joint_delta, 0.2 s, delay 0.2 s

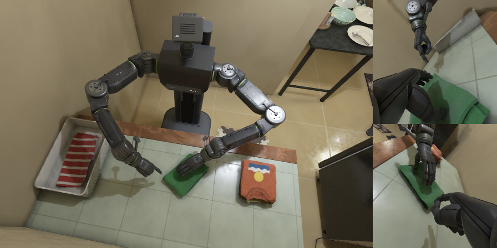R joints 102 33 -106 80 122 -52 -35, 581 -75 943, -1 -3 -100, 31 95 -3, 0, tips 28 66 79, 24 92 102, 4 34 54, -9 31 50, -19 31 46. L joints 83 57 -96 115 70 -24 13, 517 95 893, 21 -28 -94, -57 75 -35, 73, tips 12 -14 104, 18 -98 100, 3 -101 103, -11 -99 99, -26 -92 83. Torso joints 645. Base. Camera 806 122 1909, -46 -7 -89, -18 98 2

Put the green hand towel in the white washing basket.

R500500500499500500500500t500500500i500500500m500500500r500500500l500500500 L499500500500499502501502t501503500i500501501m500500500r500500500l500500500 B497500500
